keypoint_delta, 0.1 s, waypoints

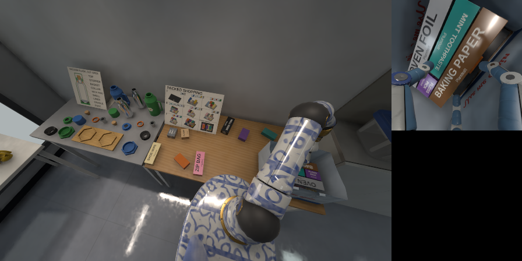R 582 711 291, -8 94 -34, 24 35 91, 95, tips 0 -57 147, 49 28 147, -47 27 147. Base. Camera 848, 0 83 57, 100 0 0

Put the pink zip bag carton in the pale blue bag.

R500460500498497492502503508t500497500i504502500m495503500 B500500500
